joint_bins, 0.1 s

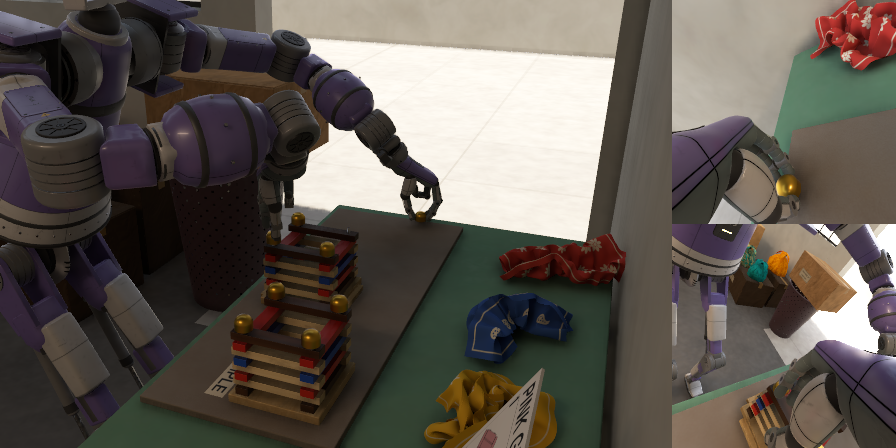R joints 104 40 -79 93 117 -82 -73, 446 -82 187, 1 0 -100, -56 83 0, 33, tips 15 23 125, 24 70 126, 6 71 125, -10 41 66. L joints 97 64 -99 87 42 -50 78, 557 418 34, 0 0 -100, -86 -51 0, 18, tips 16 -32 123, 24 -66 125, 6 -64 125, -10 -41 63. Torso joints 444. Base. Camera 922 -1007 634, -34 85 -39, 93 37 1

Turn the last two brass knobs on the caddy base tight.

130 117 127 121 130 116 114 87 128 128 128 128 128 128 128 128 128 128 128 128 136 132 130 140 133 118 123 9 128 128 128 128 128 127 128 128 128 128 128 128 128 128 128 128
